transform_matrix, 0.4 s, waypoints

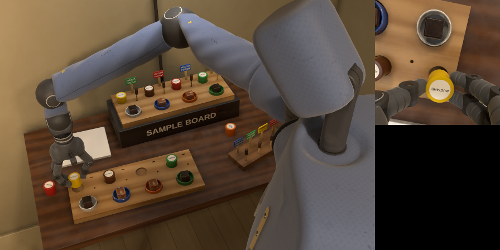R 828 -400 83, 0 0 -100, 76 65 0, 30, tips 0 -26 177, 15 27 178, -15 27 178. Base. Camera 110 559 1298, 23 -71 -66, -96 -27 -4
matrix: -0.647 0.763 -0.003 0.828 0.763 0.647 0.000 -0.400 0.002 -0.002 -1.000 0.083; gripper: 0.030; thumb: 0.000 -0.026 0.177; index: 0.015 0.027 0.178; middle: -0.015 0.027 0.178
base: 0.000 0.000 0.000

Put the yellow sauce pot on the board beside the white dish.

matrix: -0.633 0.774 -0.001 0.828 0.774 0.633 0.001 -0.401 0.001 0.000 -1.000 0.079; gripper: 0.016; thumb: 0.000 -0.021 0.175; index: 0.015 0.023 0.178; middle: -0.015 0.023 0.177
